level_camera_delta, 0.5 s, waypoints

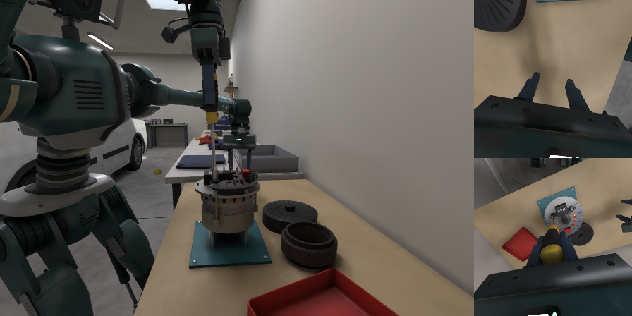R -55 -30 508, 4 100 2, 2 -2 100, 29. L 10 195 807, -1 100 0, -99 -1 17, 52. Base. Camera 327, 0 19 98, 100 0 0

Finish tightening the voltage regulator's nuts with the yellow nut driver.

R503503502500590504471 L500499500 B500500500
